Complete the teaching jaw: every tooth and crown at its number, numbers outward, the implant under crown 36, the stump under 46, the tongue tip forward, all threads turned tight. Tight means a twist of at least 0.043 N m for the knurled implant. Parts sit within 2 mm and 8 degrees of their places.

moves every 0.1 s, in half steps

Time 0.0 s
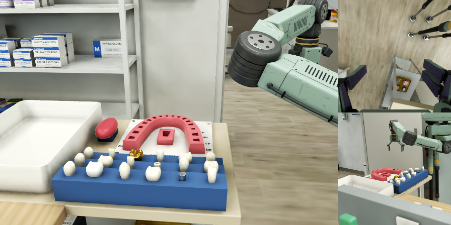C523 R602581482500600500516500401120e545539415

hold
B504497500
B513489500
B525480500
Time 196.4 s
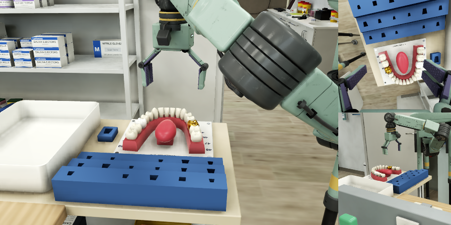C523 R502558427500600500405500530120e530524346

done
